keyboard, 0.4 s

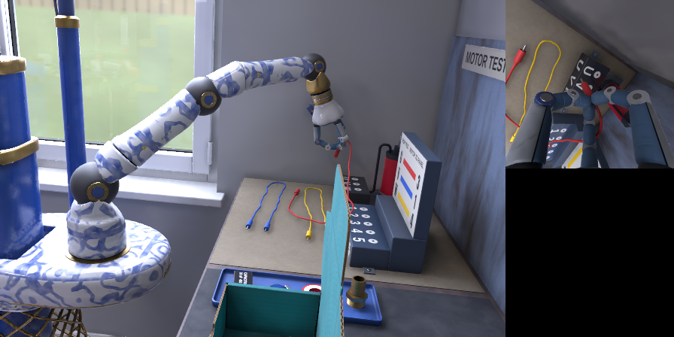R 270 351 1308, 40 92 5, 91 -39 -12, 2, tips 0 -6 132, 11 5 132, -8 4 133. Base. Camera 496, 2 31 95, 100 -6 0

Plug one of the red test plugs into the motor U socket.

> d40 f22 w4 k9 q19 l9 x2 index -1 -1 0 middle 1 -1 0
